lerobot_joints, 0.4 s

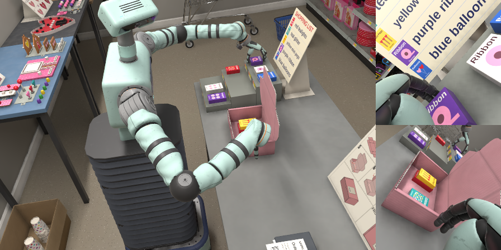R joints 32 67 -24 108 114 -76 -13, 450 -256 937, 1 3 -100, 39 92 3, 54, tips 12 6 105, 18 72 106, 3 72 106. L joints 50 64 -39 75 82 -63 34, 615 411 924, 0 0 -100, -100 3 0, 71, tips 13 2 105, 18 -82 106, 3 -82 105. Torso joints 263. Base. Camera 211 -1153 1832, 0 78 -63, 99 -10 -12
{"right_j1.pos": 31.8, "right_j2.pos": 67.1, "right_j3.pos": -24.0, "right_j4.pos": 108.4, "right_j5.pos": 114.4, "right_j6.pos": -75.9, "right_j7.pos": -13.2, "right_grip.pos": 67, "right_thumb_x.pos": 12.3, "right_thumb_y.pos": 5.8, "right_thumb_z.pos": 104.6, "right_index_x.pos": 17.7, "right_index_y.pos": 72.2, "right_index_z.pos": 105.6, "right_middle_x.pos": 2.9, "right_middle_y.pos": 72.2, "right_middle_z.pos": 105.6, "left_j1.pos": 50.1, "left_j2.pos": 64.3, "left_j3.pos": -39.1, "left_j4.pos": 74.6, "left_j5.pos": 81.7, "left_j6.pos": -63.3, "left_j7.pos": 33.8, "left_grip.pos": 89, "left_thumb_x.pos": 13.0, "left_thumb_y.pos": 2.0, "left_thumb_z.pos": 104.6, "left_index_x.pos": 17.7, "left_index_y.pos": -82.1, "left_index_z.pos": 105.6, "left_middle_x.pos": 3.4, "left_middle_y.pos": -81.9, "left_middle_z.pos": 105.5, "t1.pos": 263.3, "forward.pos": 0.0, "left.pos": 0.0, "turn_left.pos": 0.0}

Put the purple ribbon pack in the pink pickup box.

{"right_j1.pos": 31.7, "right_j2.pos": 67.1, "right_j3.pos": -24.0, "right_j4.pos": 108.4, "right_j5.pos": 114.4, "right_j6.pos": -75.9, "right_j7.pos": -13.2, "right_grip.pos": 67, "right_thumb_x.pos": 12.4, "right_thumb_y.pos": 6.5, "right_thumb_z.pos": 104.6, "right_index_x.pos": 17.6, "right_index_y.pos": 72.4, "right_index_z.pos": 105.6, "right_middle_x.pos": 2.9, "right_middle_y.pos": 72.4, "right_middle_z.pos": 105.6, "left_j1.pos": 50.1, "left_j2.pos": 64.3, "left_j3.pos": -39.1, "left_j4.pos": 74.6, "left_j5.pos": 81.7, "left_j6.pos": -63.3, "left_j7.pos": 33.8, "left_grip.pos": 72, "left_thumb_x.pos": 13.0, "left_thumb_y.pos": -5.4, "left_thumb_z.pos": 104.6, "left_index_x.pos": 17.6, "left_index_y.pos": -76.5, "left_index_z.pos": 105.8, "left_middle_x.pos": 3.4, "left_middle_y.pos": -73.9, "left_middle_z.pos": 105.5, "t1.pos": 263.3, "forward.pos": 0.1, "left.pos": 0.1, "turn_left.pos": 0.0}
